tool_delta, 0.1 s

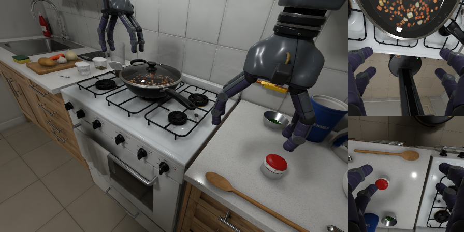R 187 211 280, 0 100 0, -89 0 46, 126, tips 22 -73 176, 22 72 176, -22 72 176, -22 -72 176. L -192 175 686, 9 98 -16, 89 -15 -43, 127, tips 22 73 176, 22 -73 176, -22 -73 176, -22 73 176. Camera 1352, 4 58 81, 100 -8 0

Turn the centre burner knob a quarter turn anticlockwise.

R493493506500500485486t500505500i500489500m500489500r500511500 L475492510480484481486t500495500i500511500m500511500r500489500
